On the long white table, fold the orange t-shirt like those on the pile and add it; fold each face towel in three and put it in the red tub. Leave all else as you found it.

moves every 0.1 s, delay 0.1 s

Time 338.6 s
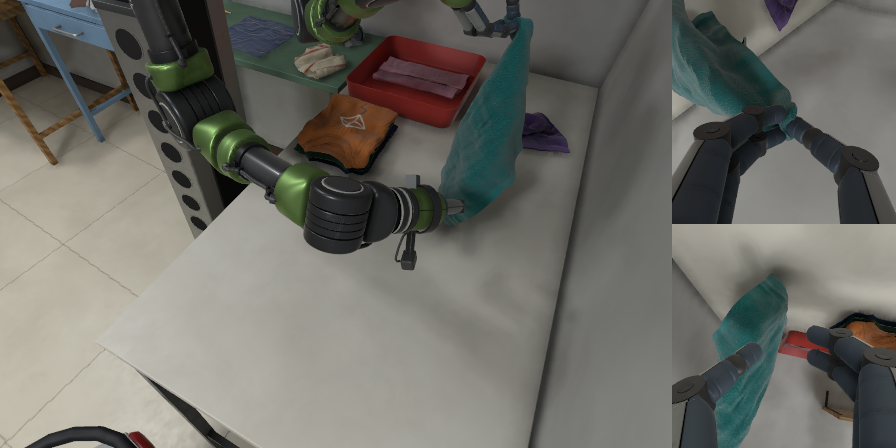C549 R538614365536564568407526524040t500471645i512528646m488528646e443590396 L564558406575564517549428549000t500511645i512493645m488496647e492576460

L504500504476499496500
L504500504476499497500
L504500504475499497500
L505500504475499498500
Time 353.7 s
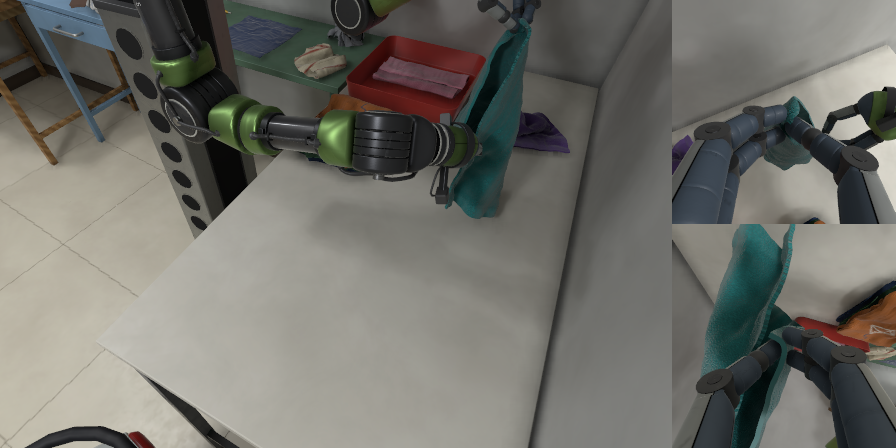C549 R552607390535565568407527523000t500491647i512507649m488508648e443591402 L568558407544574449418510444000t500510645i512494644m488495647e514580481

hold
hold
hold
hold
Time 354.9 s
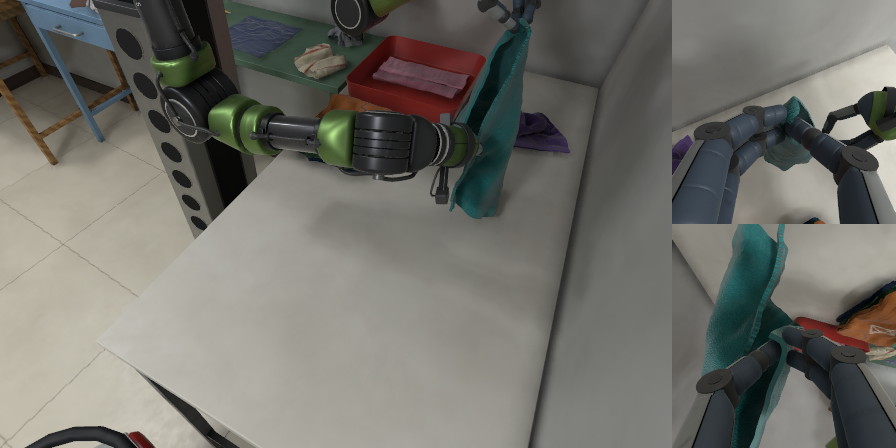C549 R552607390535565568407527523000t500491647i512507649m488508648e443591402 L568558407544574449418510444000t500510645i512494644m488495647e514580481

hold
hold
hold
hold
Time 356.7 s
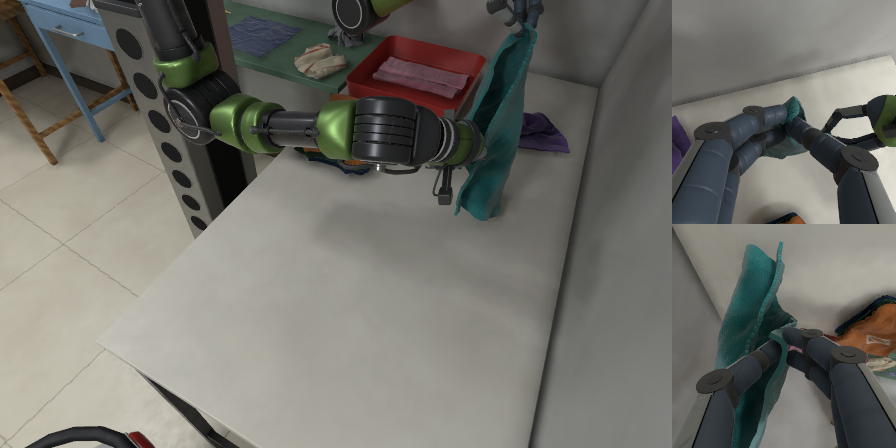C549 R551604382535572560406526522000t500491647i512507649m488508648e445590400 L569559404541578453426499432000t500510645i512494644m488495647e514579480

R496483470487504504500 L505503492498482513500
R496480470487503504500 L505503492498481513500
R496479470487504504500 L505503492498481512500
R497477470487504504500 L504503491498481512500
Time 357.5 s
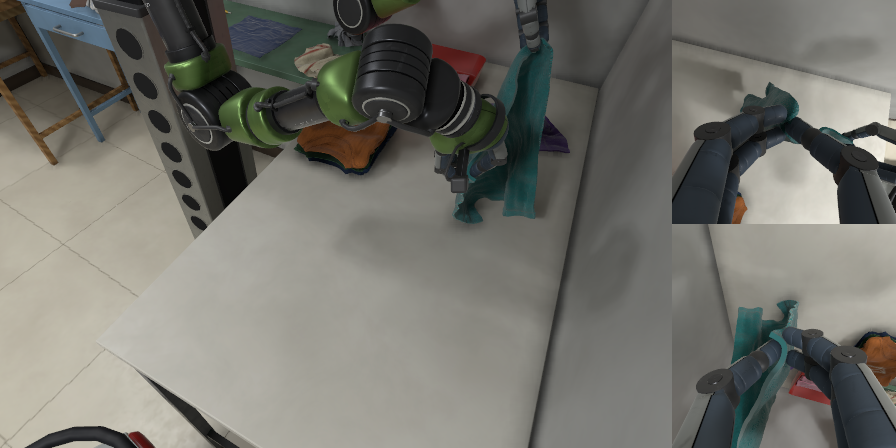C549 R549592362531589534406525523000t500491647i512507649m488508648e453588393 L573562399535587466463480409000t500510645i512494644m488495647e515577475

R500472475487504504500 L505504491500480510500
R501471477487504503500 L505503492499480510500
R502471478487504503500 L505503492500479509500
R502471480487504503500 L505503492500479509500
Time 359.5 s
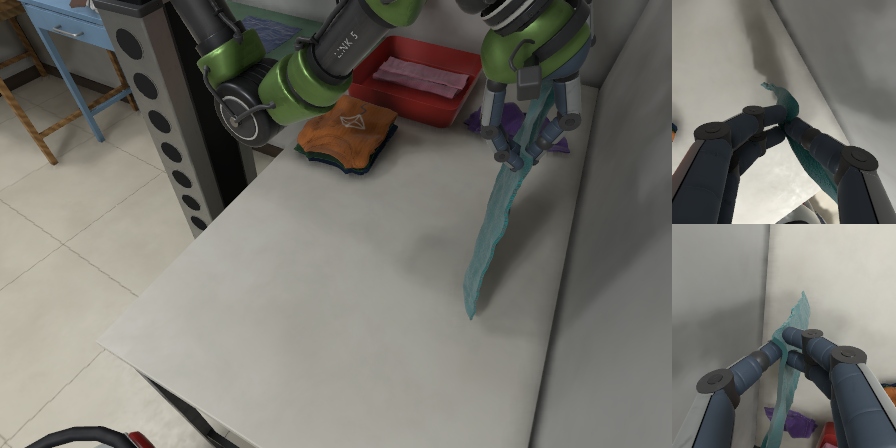C549 R553566340524596488407526525000t500491647i512507649m488508647e472578384 L578566389523597488538480409000t500509644i512494645m488495647e516570463

hold
hold
hold
hold
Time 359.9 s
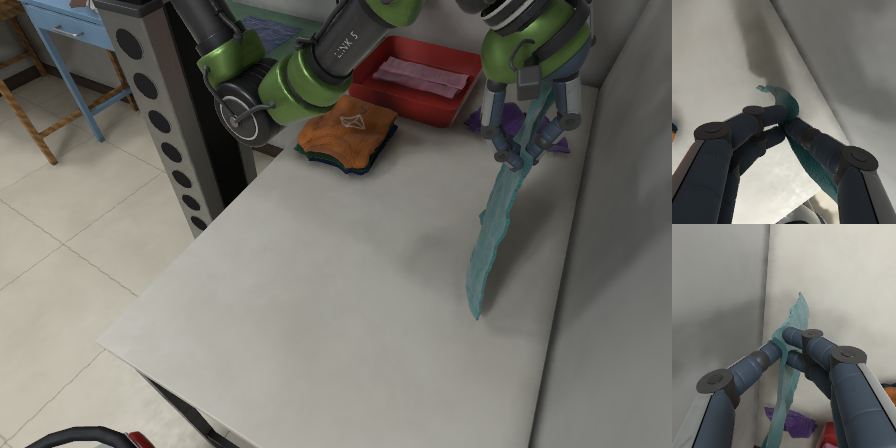C549 R553566340524596488407526525000t500491647i512507649m488508647e472578384 L578566389523597488538480409000t500509644i512494645m488495647e516570463

hold
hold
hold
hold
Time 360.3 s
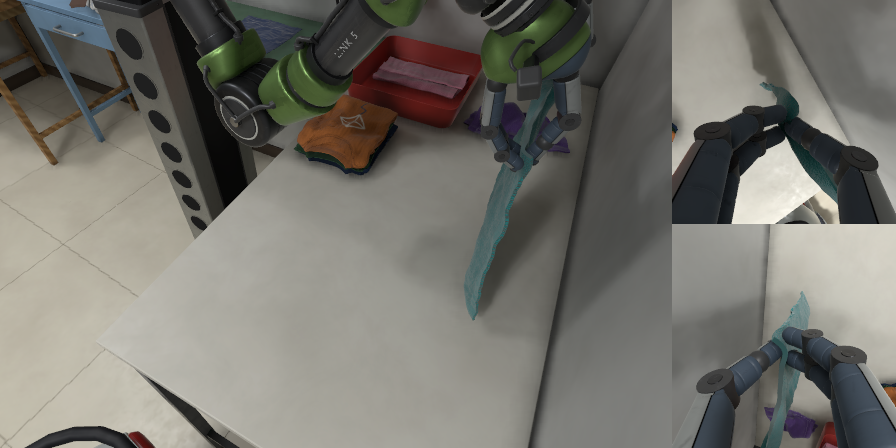C549 R553566340524596488407526525000t500491647i512507649m488508647e472578384 L578566389523597488538480409000t500509644i512494645m488495647e516570463

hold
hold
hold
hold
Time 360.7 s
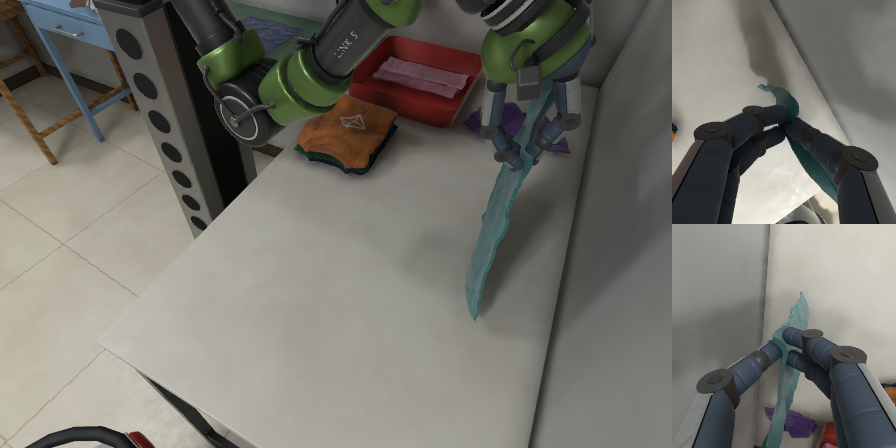C549 R553566340524596488407526525000t500491647i512507649m488508647e472578384 L578566389523597488538480409000t500509644i512494645m488495647e516570463

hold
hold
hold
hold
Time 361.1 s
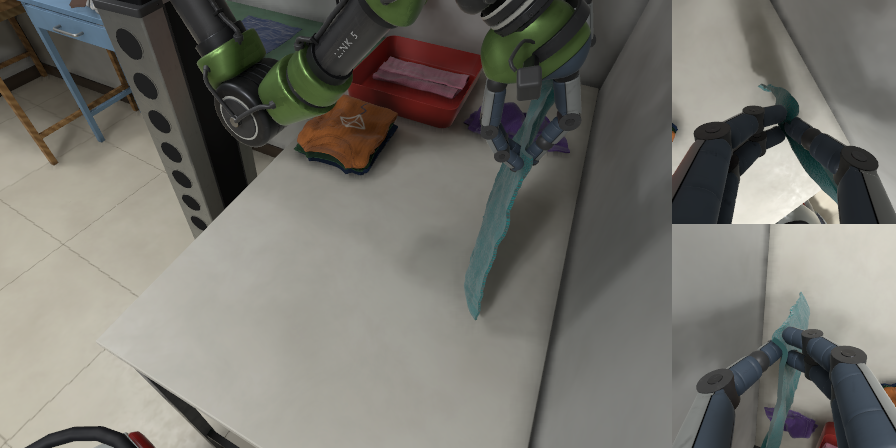C549 R553566340524596488407526525000t500491647i512507649m488508647e472578384 L578566389523597488538480409000t500509644i512494645m488495647e516570463

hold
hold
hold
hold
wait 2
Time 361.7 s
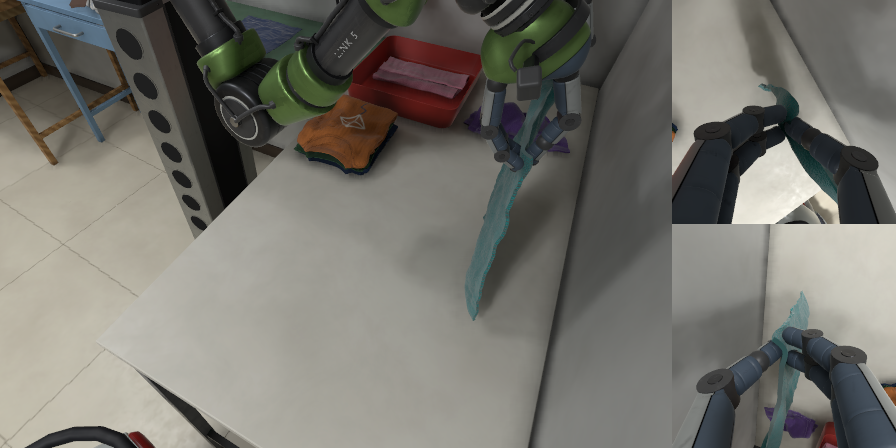C549 R553566340524596488407526525000t500491647i512507649m488508647e472578384 L578566389523597488538480409000t500509644i512494645m488495647e516570463

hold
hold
R506499498 L506500499
R512499494500501500500 L512500496
R517500491 L518500493499499500500
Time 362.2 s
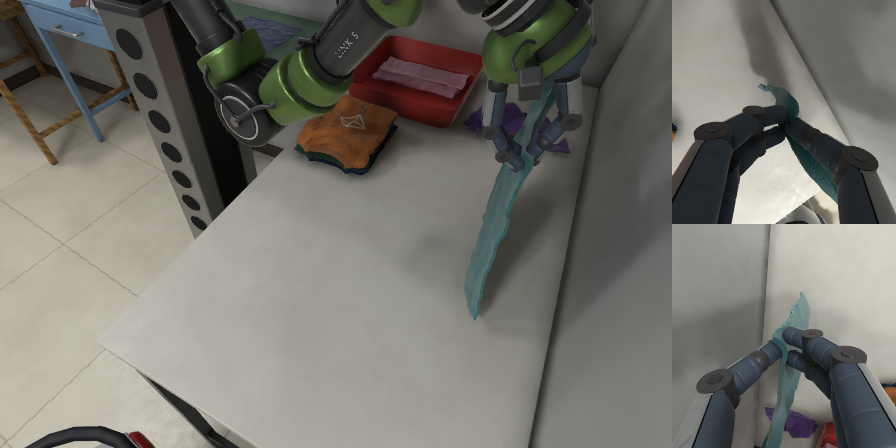C549 R554566340524596488407526525000t500491647i512507649m488508647e472578384 L579566389523597489538480409000t500509644i512494645m488495647e516570463

R517500491 L519501492
R513503493500501500500 L515503494
R508506496499501499500 L508507498499499499500
R499514501498501496500 L499514502498499497500
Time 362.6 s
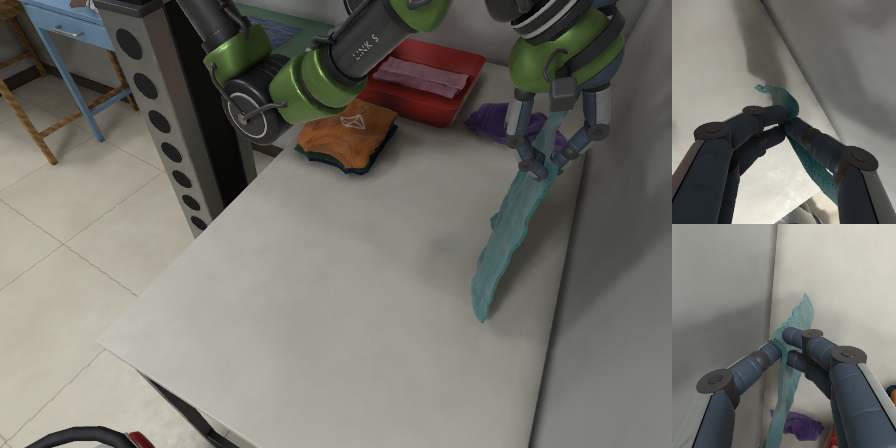C549 R559567337523597488407525526000t500491647i512507649m488508647e475576382 L585567386523597488538480410000t500509644i512494645m488495647e519567462

R491522505497501494500 L491522506497500494500
R482525510496500493500 L483526511496500492500
R475525514496500493500 L476526514496501492500
R471524516497500494500 L471524517497501494500
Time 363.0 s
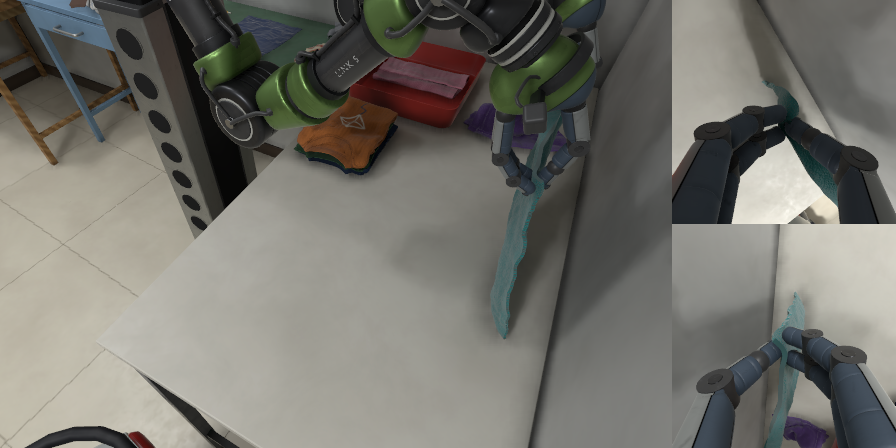C549 R557574338529595485409532526000t500491647i512507649m488508647e469580386 L583574388529595485537475411000t500509644i512494645m488495647e515572466

R469524517498500496500 L470524517498502496500
R470525517 L470525518
R471526516499500499500 L471527516500502499500
R472527516 L472528516501502499500
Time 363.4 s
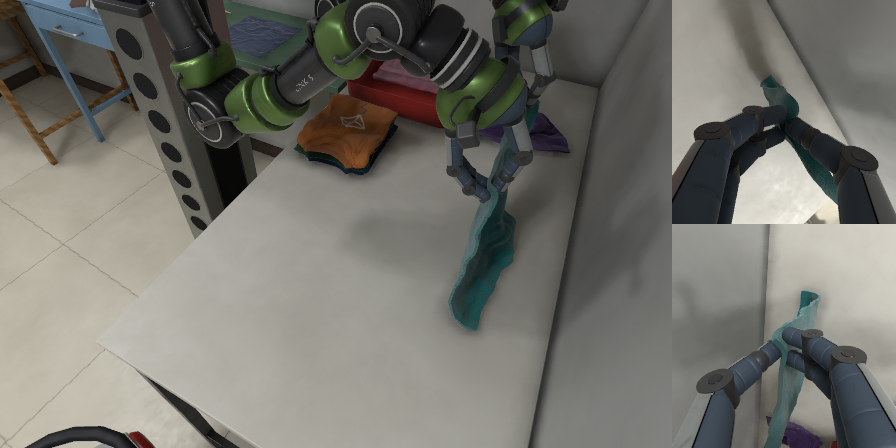C549 R547582343533593483410536525000t500491647i512507648m488508647e456587394 L573582393533593482534471411000t500510644i512494645m488495647e505581475

R473528515 L473528516
R472528515 L473528516501502500500
R472528515 L472527516501502500500
R472527515 L473528515501502500500
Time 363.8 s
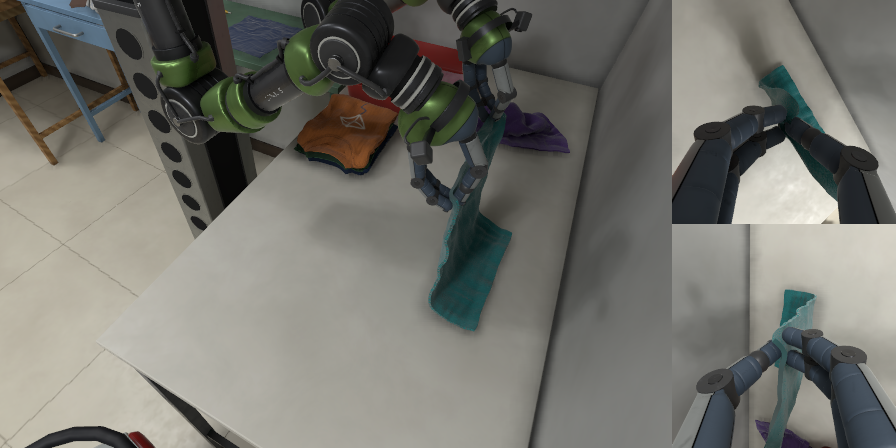C549 R538591348533593482411537525000t500491647i512507648m488507647e444591401 L564591397533593483532472410000t500510644i512494645m488495647e497586483

R473528515501500501500 L473528516501502500500
R473528515 L473528515501503501500
R473528515501500502500 L473528515502503501500
R473528515501500502500 L473528515502503502500
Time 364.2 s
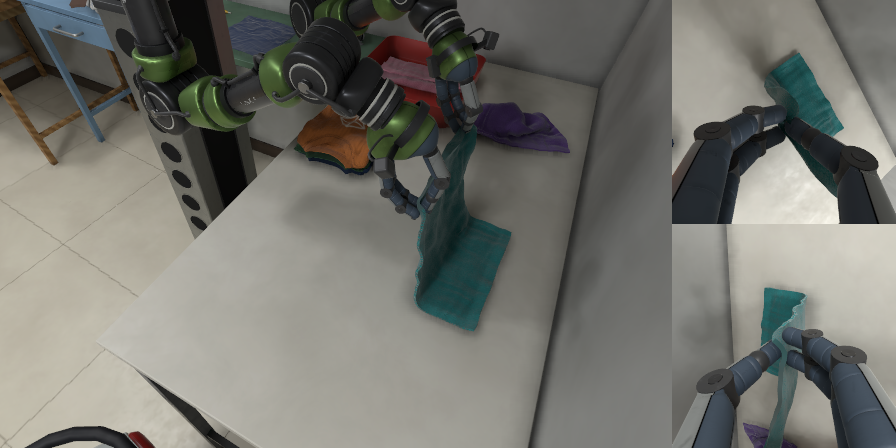C549 R530601352533593483410536525000t500491647i512507648m488508647e432592409 L555601402532593483530473409000t500510644i512494645m488495647e489590492

R473527515501500502500 L473528516502503502500
R472527515501500503500 L472527516502503502500
R472526515502500503500 L472526516503503503500
R471526515502500504500 L472526516503502504500
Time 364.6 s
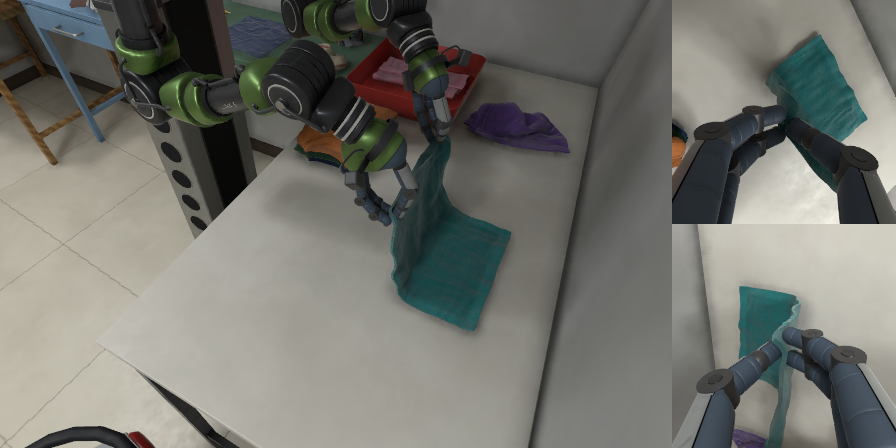C549 R521610357530594484409533526000t500491647i512507648m488508647e422592416 L547610407530594484527476407000t500510644i512494645m488495647e483591500

R471525515503500505500 L472525516504503505500
R471525515503500506500 L472525516504503505500
R472524515503500506500 L472524516504503505500
R473522515503500507500 L473522515504502506500
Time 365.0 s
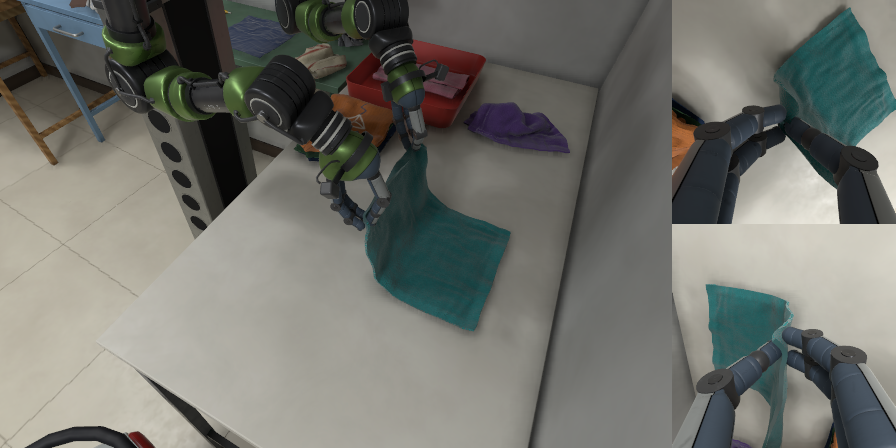C549 R512618362525596487408528527000t500491647i512507649m488508647e414590422 L537618411525596487525481405000t500509644i512493645m488495647e479592507

R475520514503500507500 L475520514504502506500
R477518512503500507500 L477518513504502507500
R479516511504500506500 L479516512504502507500
R481514510504500506500 L481514510504502506500
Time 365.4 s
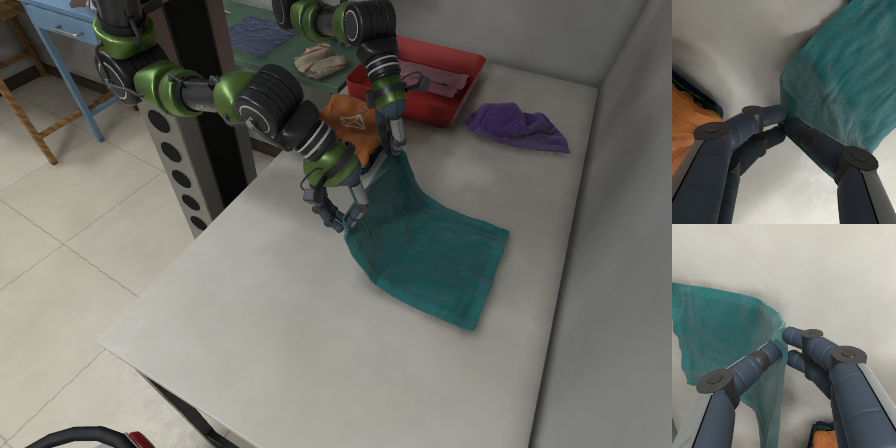C549 R504625366518598491406520527000t500491647i512507649m488508647e408588426 L529625416518598491524487404000t500509644i512493645m488495647e476592512

R483512509503500506500 L484512509503502506500
R486510508502500506500 L486510508503501505500
R488508506502500505500 L489508507502501505500
R492504504 L492505505
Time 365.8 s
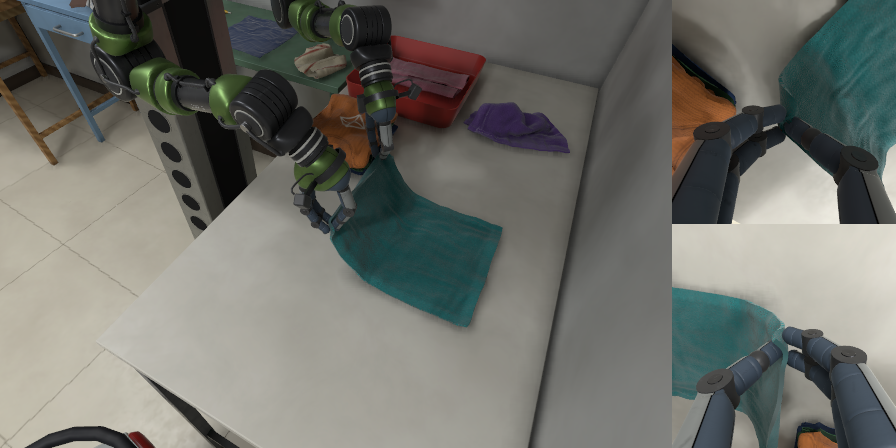C549 R498629369511599494405512528000t500491647i512507649m488508647e406587428 L524629419511599494523492403000t500509644i512493645m488495647e475592514

hold
hold
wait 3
R501501500501500501500 L501501500501500501500
R503502500501501502500 L502502500502500502500
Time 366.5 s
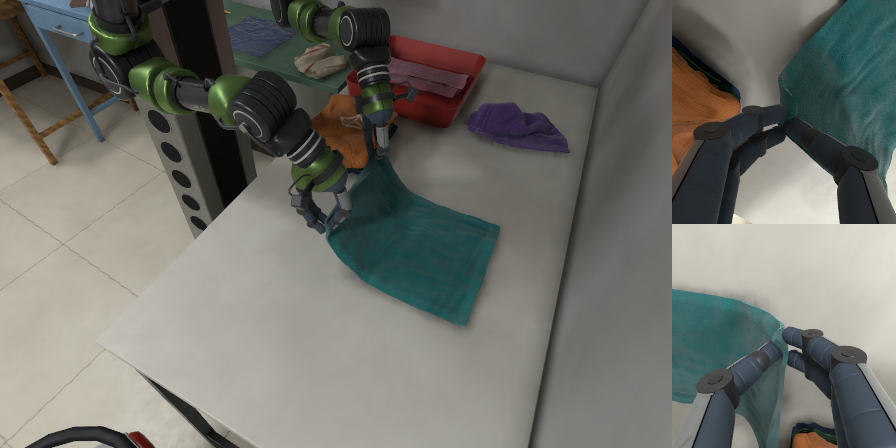C549 R497630370509599495405510528000t500491647i512507649m488508647e406587428 L523630419509599495523493403000t500509644i512493645m488495647e475592515

R504504500502501503500 L504503500502500503500
R506505500502501504500 L505504499502499504500
R507506500503501505500 L507505498503499504500
R508506499503501506500 L508505498503499505500
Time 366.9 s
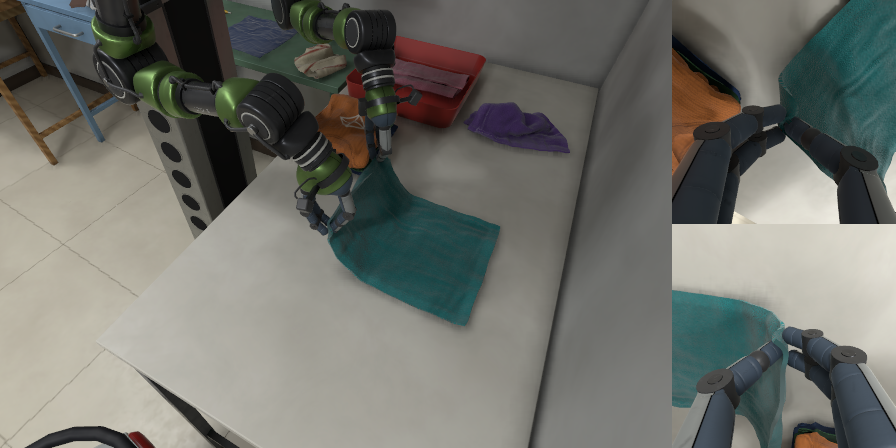C549 R498631370506600497405506529000t500491647i512507649m488508647e408588426 L524631419505600497523496403000t500509644i512493645m488495647e476592513

R510506498504501507500 L509506497504499506500
R511506496504501508500 L510506496504499507500
R512506495505501509500 L511505495504499508500
R513505494505500509500 L512505494504499508500
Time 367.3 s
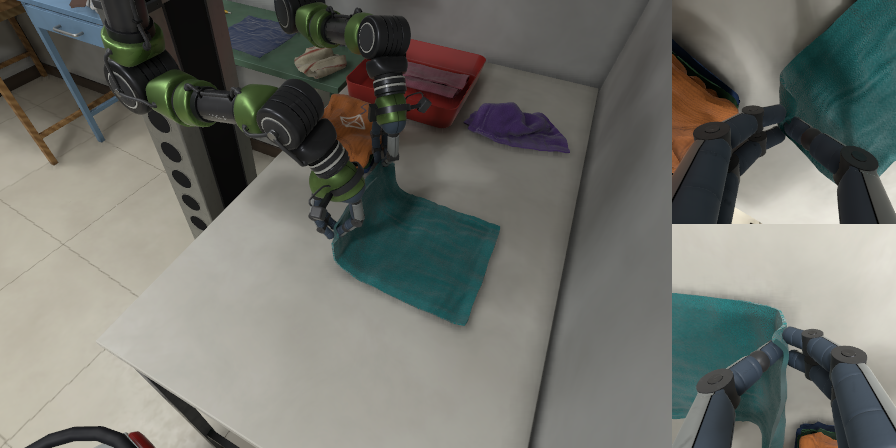C549 R501634369498600501405497530000t500491647i512507649m488508647e414590421 L527634418498600502525502403000t500509644i512493645m488495647e479592508

R514504493505500509500 L513504494505498508500
R514503493505500509500 L513503494505498508500
R514503493505500510500 L513503494505498509500
R514503493505500510500 L514503494505498509500
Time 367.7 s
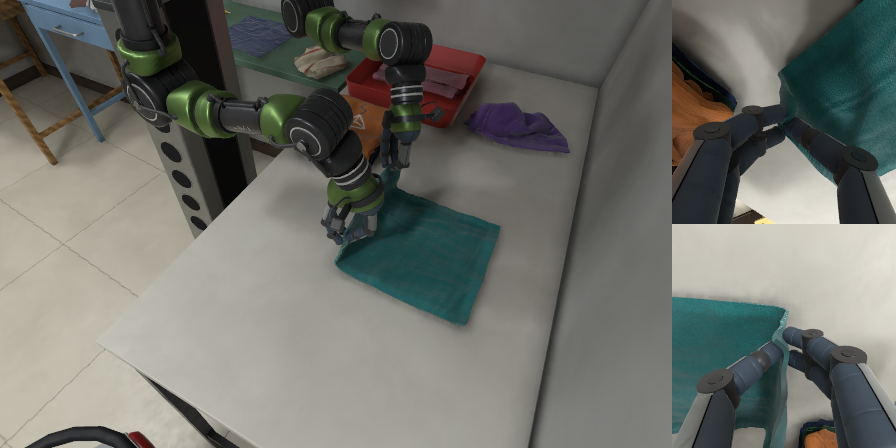C549 R506635366487599507406486530000t500492647i512507649m488508647e423592414 L531635416489599507526509404000t500509644i512493645m488495647e484591500

R514504492505500510500 L514504493505498508500
R514504492505500509500 L515504493505498508500
R514505493505500509500 L514505493505498508500
R513505493505500509500t500515493 L515506493505498508500
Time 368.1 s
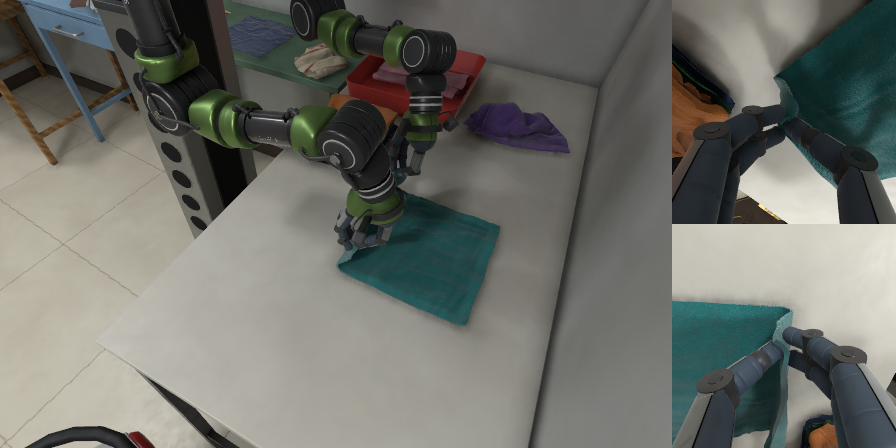C549 R510637364476596513408473529000t500492647i512507649m488508647e434592408 L535637413479597512527517405000t500509644i512493645m488495647e490590493

R513506494505500509500 L515507493505498508500
R513506493505500509500 L515508493505497508500
R514507493504500509500 L515509492505497508500
R515508493504500510500 L516510492505497507500
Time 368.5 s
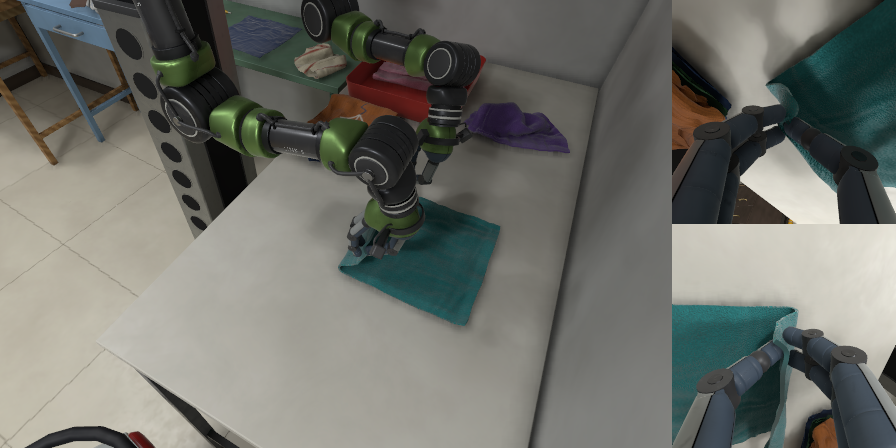C549 R515639362466592518411462527000t500492647i512508649m488508647e443591402 L540639411470594517527526407000t500509644i512493645m488495647e497587486

R516510492505500510500 L517512492505497507500
R518512491505500510500 L518514492505496506500
R519515490505500509500 L518516491504496505500
R519517490505500509500 L518516492503496503500
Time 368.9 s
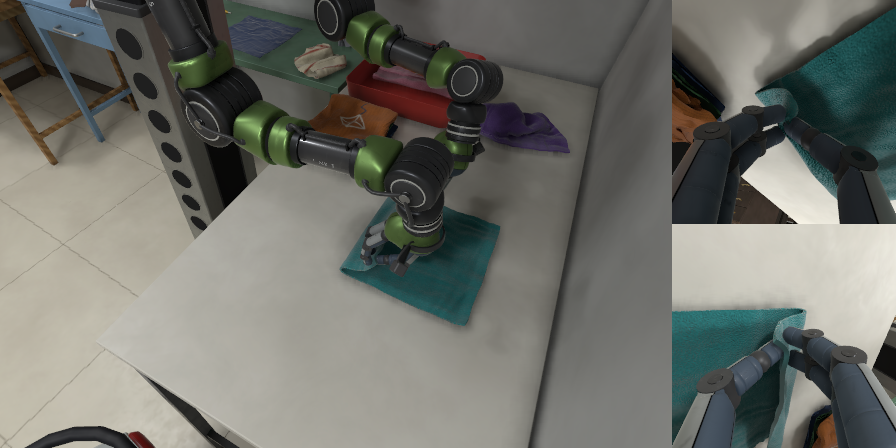C549 R520643359456587523417451524000t500492647i512508649m488508647e454588396 L546643408461590521528533410000t500509644i512493645m488495647e505582478

R517517492504500507500 L516516493502497501500
R515515493 L513515494502497500500
R512514494501500502500 L510514495501497498500
R510513495500500501500 L508512497500498497500
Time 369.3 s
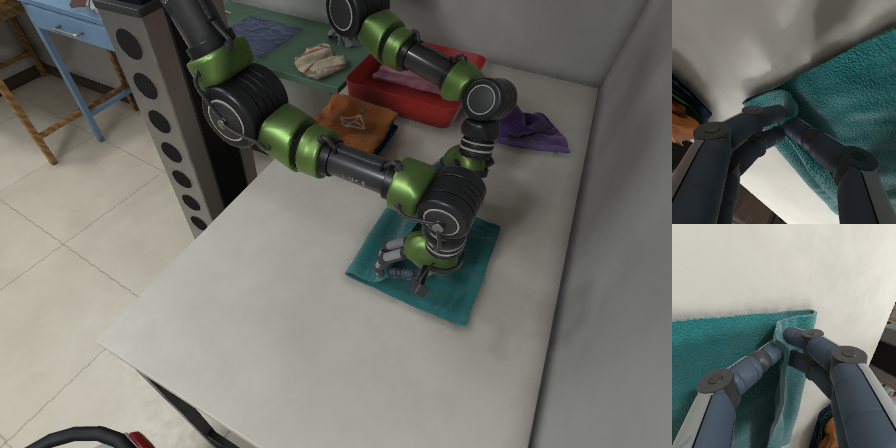C549 R526648356449582527421443522000t500492647i512508649m488508647e465583389 L551649405459588522531537412000t500509644i512493645m488495647e511578472

R507511496500500501500 L506511498499498497500
R506509498 L505509498499499497500
hold
hold
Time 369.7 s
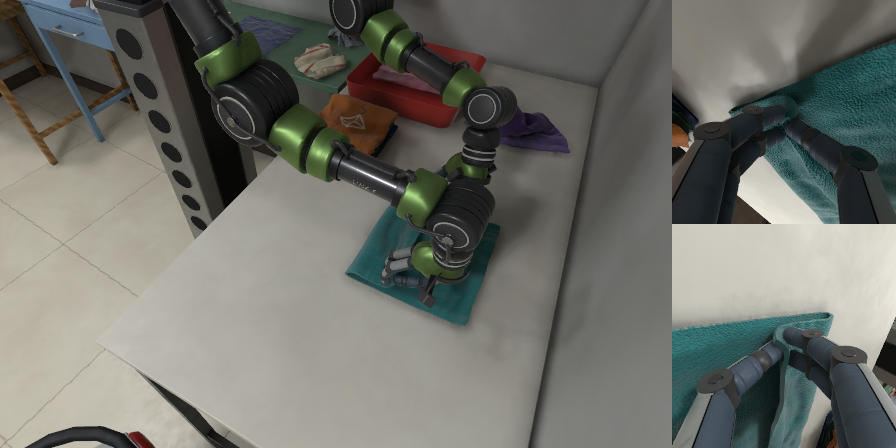C549 R528652355448581527421442522000t500492647i512508649m488508647e470580387 L553653404461590521534535413000t500509644i512493645m488495647e513576470

R500500500 L500500501
hold
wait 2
Rt500512494i500488494m500491496 L499500501499499499500t500494497i500502499m500507496
Rt500501497i500499497m500500498 Lt500502499i500495500m500498498
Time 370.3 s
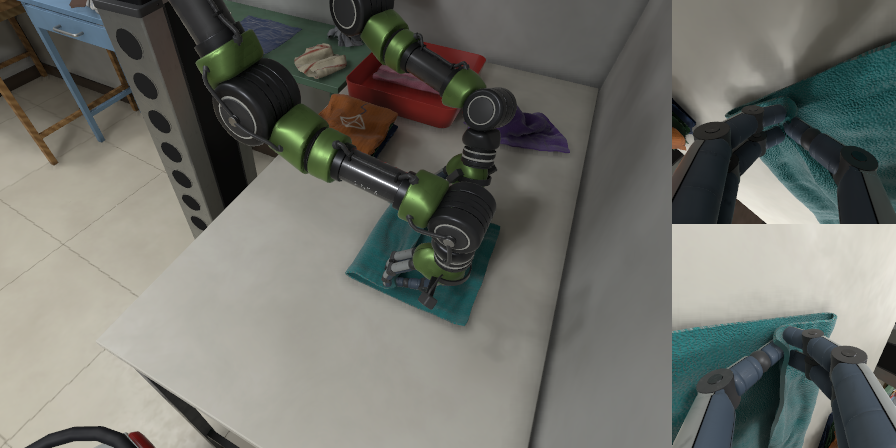C549 R529653354448581527421442522000t500492646i512508649m488508647e471580386 L554653404461590521534535413000t500509644i512493645m488495647e513576470

R499499501500500499500t500489499i500510498m500510499 L499499501498499498500t500511501i500488502m500487499
R499499501499500498500t500485499i500514498m500513499 L499498501498500497500t500514502i500486502m500484500
R499499501499500497500t500484500i500515499m500514500 L499498501498500497500t500514502i500488502m500484501
R499498502498500497500t500492500i500509500m500508500 L499499501498500497500t500507501i500494501m500491501
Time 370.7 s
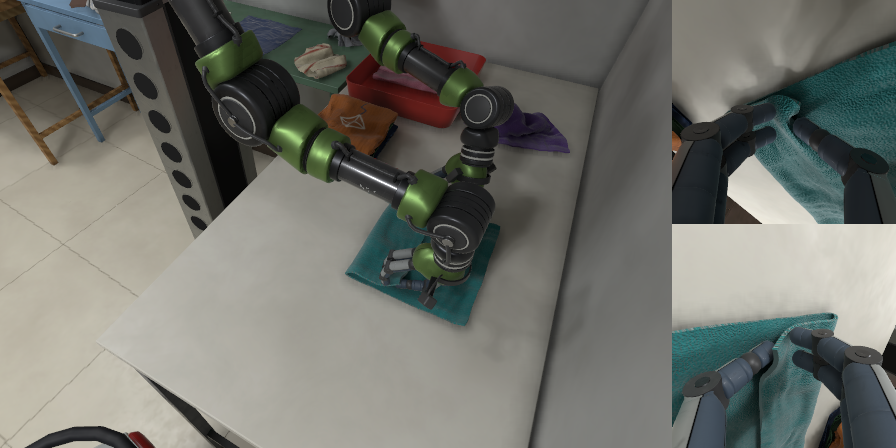C549 R529653354449582527421443522018t500482645i512516646m488517646e470580386 L554653404463591519535532412020t500519645i512482646m488484646e512577472

R499498502498500497500 L499499501498500497500t500502500m500497500
R500498501498500497500 L499499501498500496500
R500498500498500496500 L500499501497500495500
R500498500497500495500 L500499502497500495500
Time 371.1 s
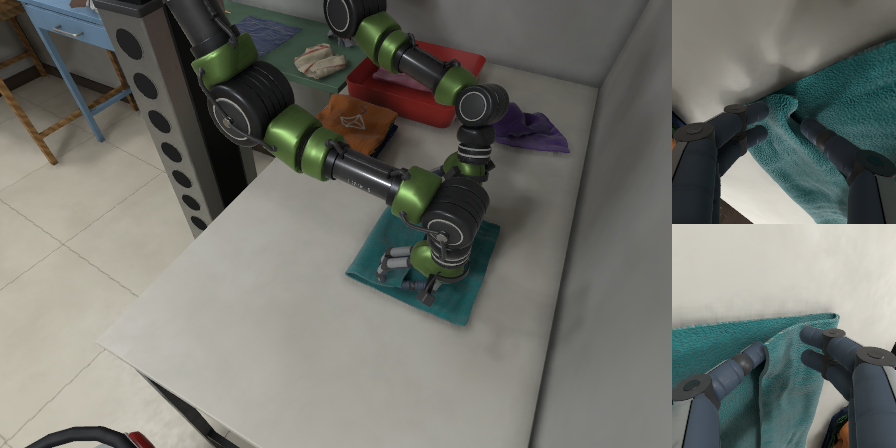C549 R529652354452584525419446523029t500477645i512522646m488522646e468581388 L554653404467593517536529412028t500524646i512478647m488478647e510579473

R500498501497500494500 L501499501497501495500
R501497501496500493500 L501498501497501494500
R502497500496500492500 L501498501497502494500
R503497499496500492500 L502497500496502494500
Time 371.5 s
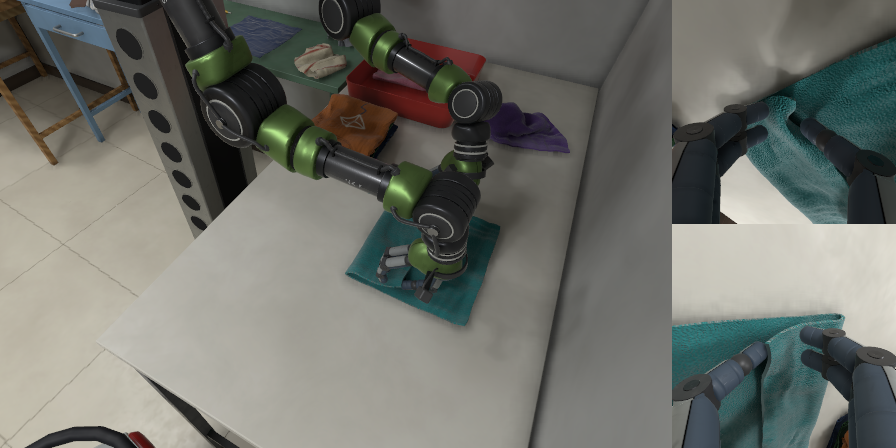C549 R529652354458588522415453525029t500477645i512522646m488522646e464583390 L554653404473595514537524410028t500524646i512478647m488478647e507581476

R504496498495500491500 L504496499496502494500
R505495498495500491500 L505495499496502494500
R507494497495501491500 L506492498496502494500
R508493496495501491500 L507491498496502493500
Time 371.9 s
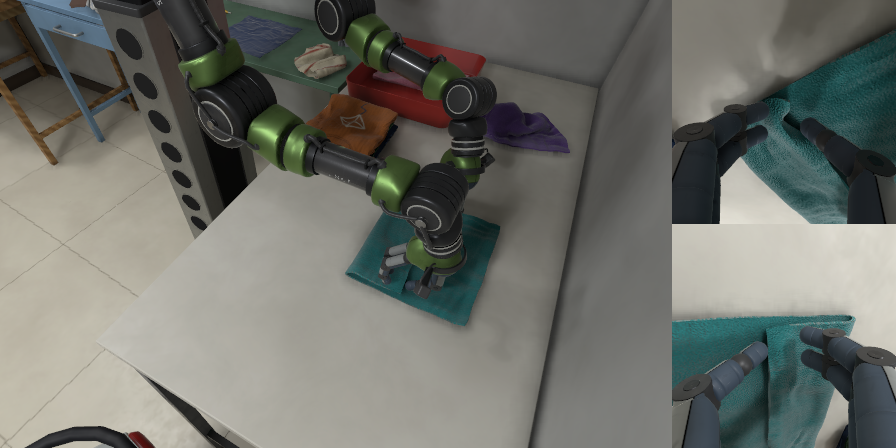C549 R531651353467593517411463527029t500477645i512522646m488522646e460585392 L556652403480597511537518409028t500524646i512478647m488478647e505582478

R510492495494501491500 L508490497496503493500
R511491495494501491500 L509490497495504493500
R514490494494502490500 L511488495495506492500
R516490492495502490500 L513487495494507491500
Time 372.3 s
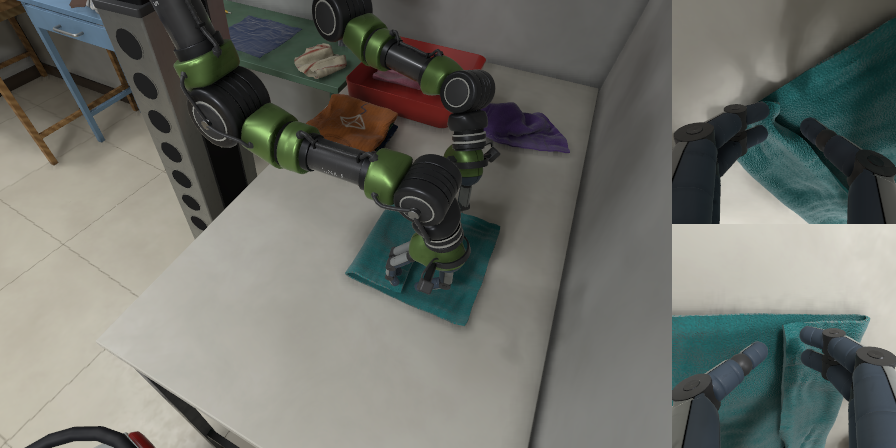C549 R535649351476596512408474530029t500477645i512522646m488522646e457587394 L559649402487599506534510407028t500523646i512478647m488478647e503583480

R520489490494503490500 L515485494494510490500
R522489488494503490500 L516484494494512490500
R526488487494503490500 L518482492494514489500
R526488487495503490500 L518482492494514489500
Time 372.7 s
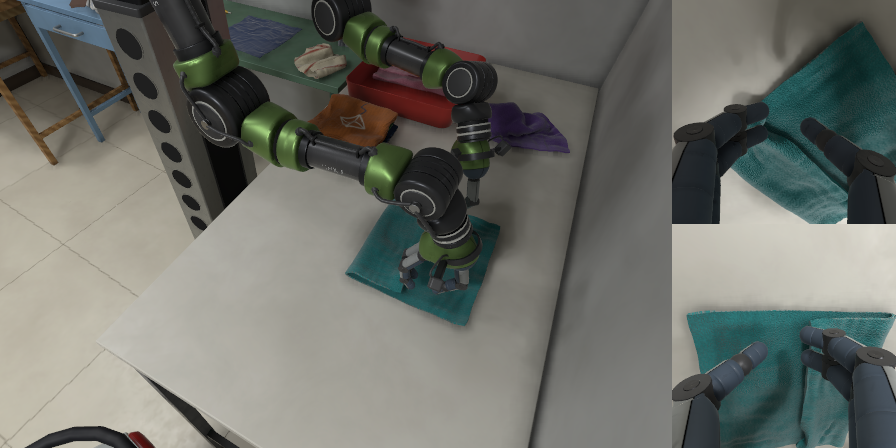C549 R542646348488599506407486534029t500477645i512522646m488522646e457587394 L564644400499600501524501403028t500523646i512478647m488478647e503584481

R519491490496502493500 L513486494496510491500
R510494495 L507491497497506495500
R503497499
hold
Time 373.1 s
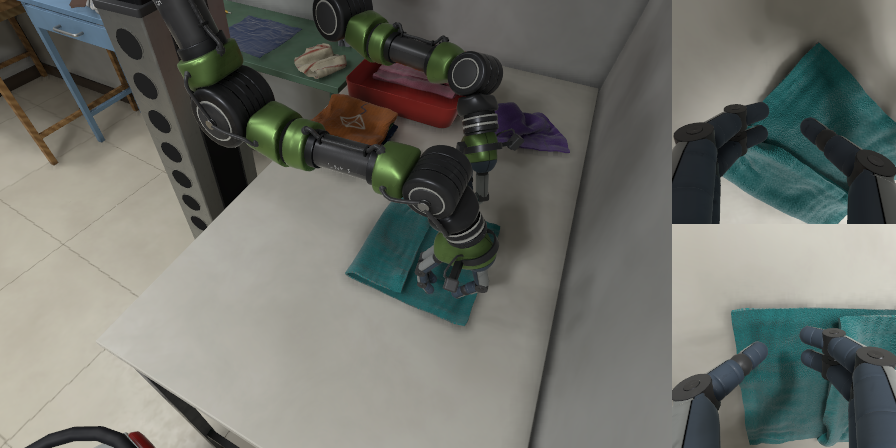C549 R548643344495600503407494537029t500477645i512522646m488522646e459586393 L569640397508600496513495401028t500523646i512478647m488478647e503584481

hold
hold
L500499501501505500500
R500500500 L501499501501511499500
L502498501502519498500
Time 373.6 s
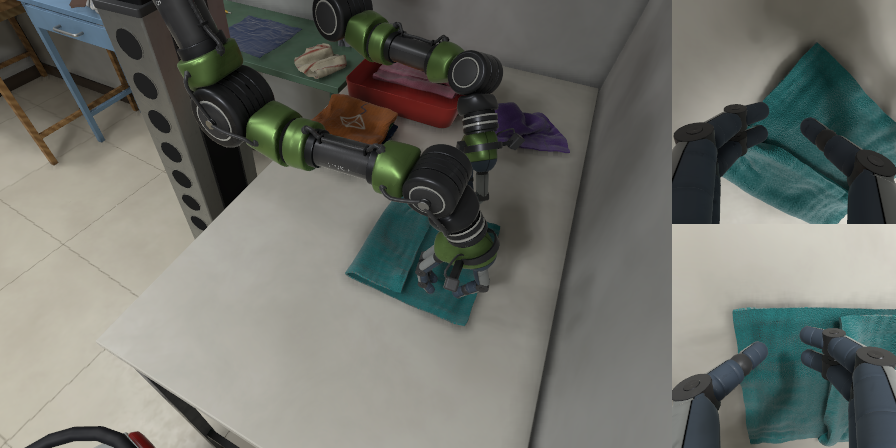C549 R548643344495600503407495537029t500477645i512522646m488522646e459586393 L569640397508600496512495401028t500523646i512478647m488478647e504584481

R501499500499500499500 L502497501502524498500
R502499501 L503496501502530497500
R502499501 L503496501502534497500
R502500501499500499500 L504496501502540496500
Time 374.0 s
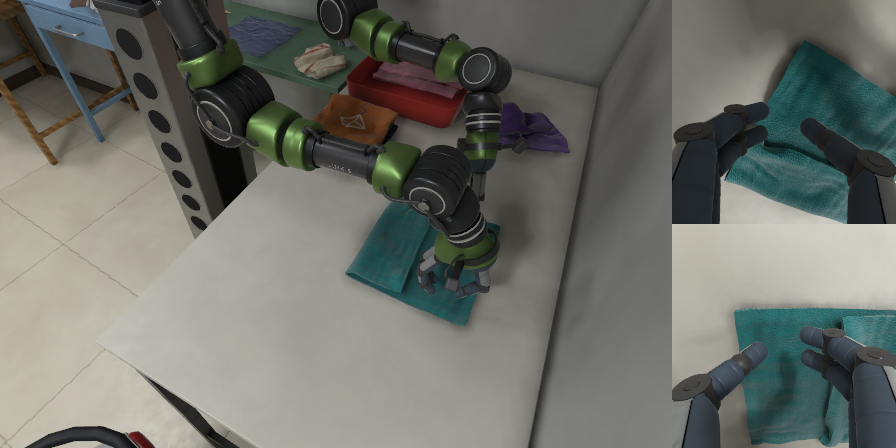C549 R549643344496600502407495537029t500477645i512522646m488522646e459586393 L569640397509600496488497401028t500523646i512478647m488478647e506582480

R502500500 L505495501503543495500
R502500500 L505496501502546493500
R502500499500500499500 L505497501502547492500
R502500499 L505498501500548490500
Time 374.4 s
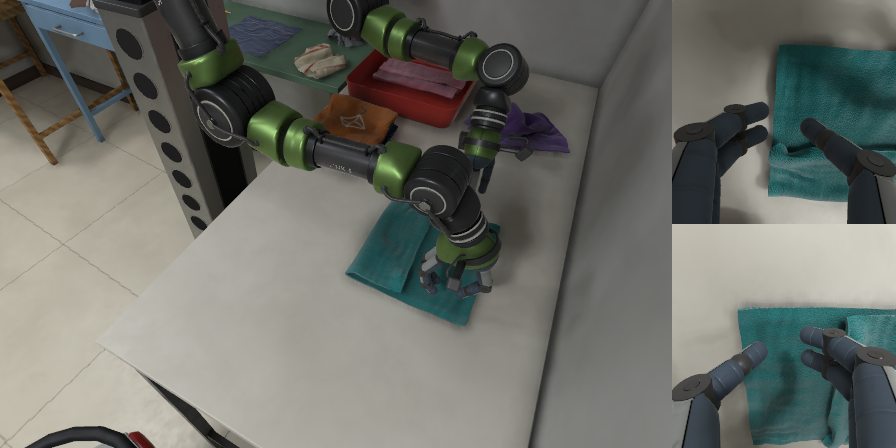C549 R549644344497600501407496537029t500477645i512522646m488522646e460586393 L571639398512599494445502417028t500523646i512478647m488478647e512579476

R502500499 L505498502500548489500
R502500500499500499500 L505498502499548487500
R502500500 L505498501500547486500
R502500500499500499500 L504498500503547487500
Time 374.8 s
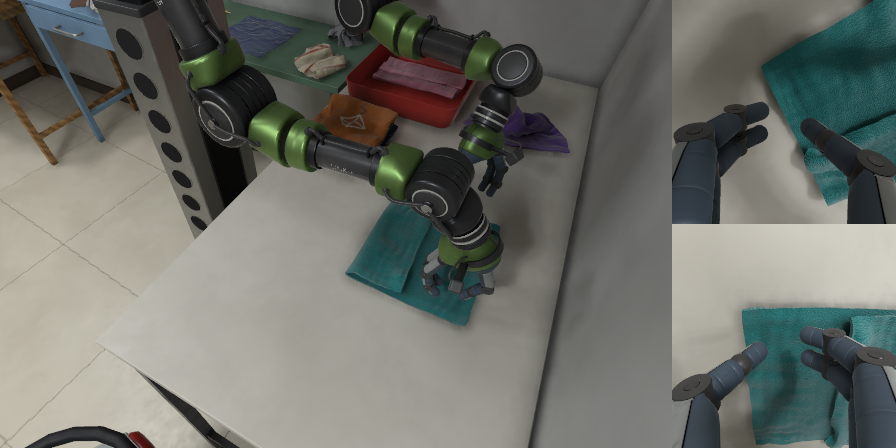C549 R550644343497600501407497537029t500477645i512522646m488522646e460586393 L573638398519597486410511457028t500523646i512478647m488478647e516576473

L503499499506547488500
R502500499500500499500 L503499499509547489500
R502500499500500499500 L503499498510547489500
R502500499499500498500 L503499499511547489500
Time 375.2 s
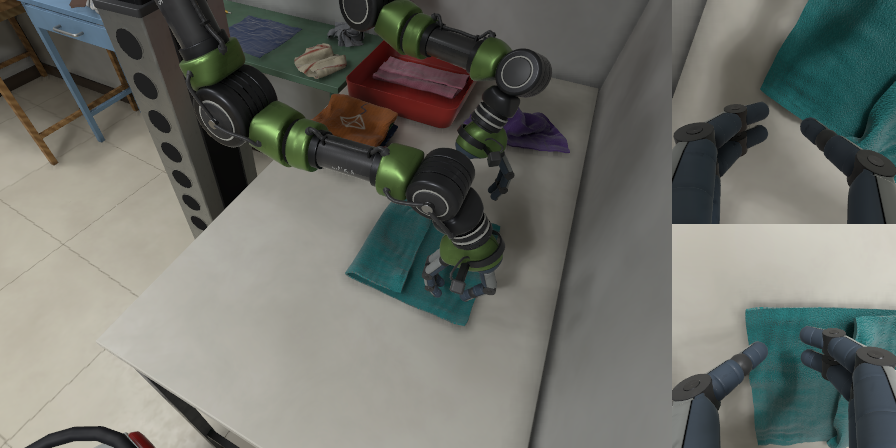C549 R551644343498600501407498537029t500477645i512522646m488522646e460585393 L575638397523595479404526508028t500523646i512478647m488478647e518572469

R502500500 L503499499512547489500
L502499499512548489500
R502500501 L502500499512548489500
R502501500 L502500499512548490500
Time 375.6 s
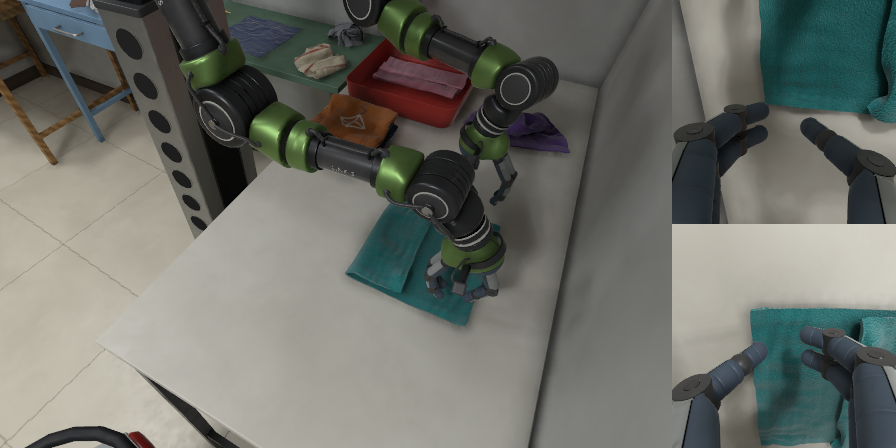C549 R552644343500600500407500537029t500477645i512522646m488522646e460585393 L576638396524595478426532559028t500523646i512478647m488478647e519568463

R502501500 L503501499513547490500
R502501500 L503500498515547491500
R502500500 L503501497517548493500
R503500500 L502502496518548496500
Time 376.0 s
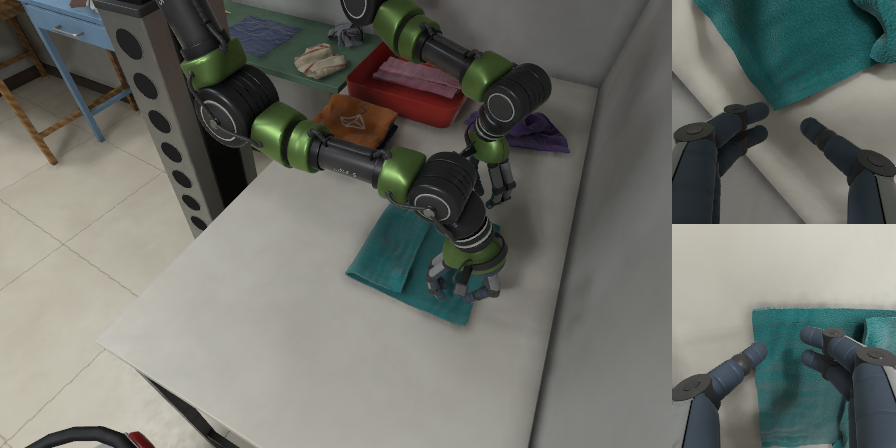C549 R553645342500600500407500537029t500477645i512522646m488522646e461585392 L578639396522595479471527592028t500523646i512478647m488478647e517566459

R502500500 L503502496519548498500
R502501500 L503502496518548500500
R502501500 L503502496516549501500
R502500500 L503503496514549502500
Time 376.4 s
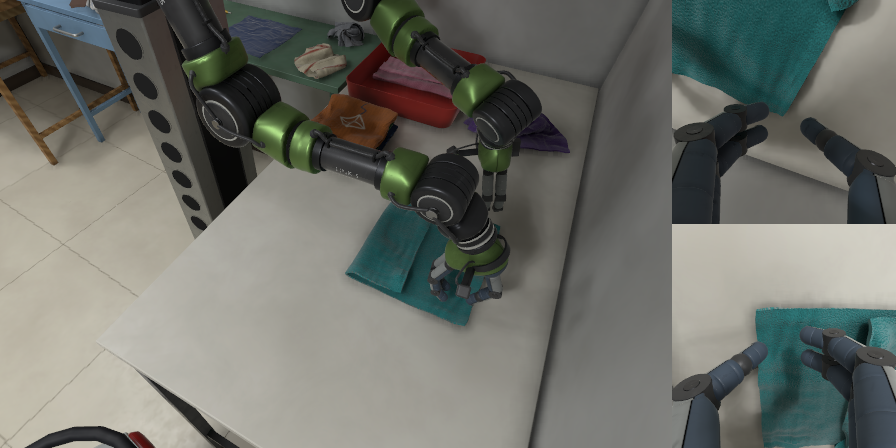C549 R554646342500600500407500537029t500477645i512522646m488522646e462585392 L579640394516598488524507597028t500523646i512478647m488478647e517561452

R502500501 L503503496511549503500
R502500501 L503504496509549504500
R502501501 L504505496508549505500
R502501501 L504505496506549505500
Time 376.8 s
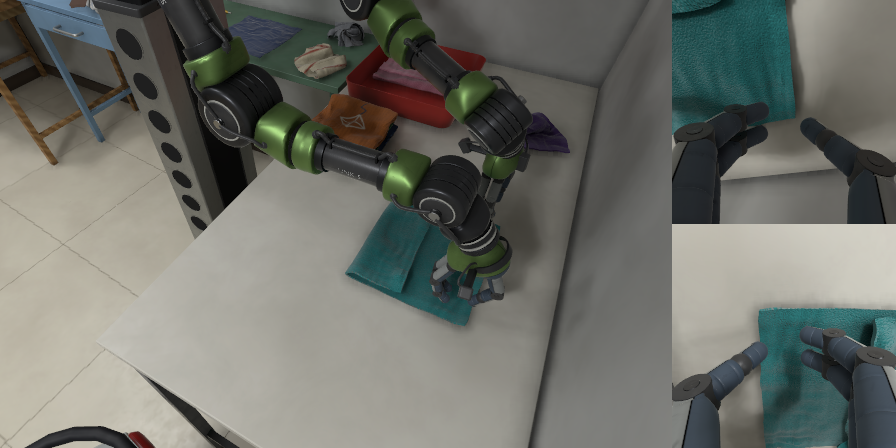C549 R555646342500600500407500537029t500477645i512522646m488522646e463584391 L580641392508600496571497570028t500523646i512478647m488478647e516561452

R501502501 L504506496505548505500
R501502500 L504507496503547504500
R501501500 L503507496502546502500
R502501500 L503508497501543500500
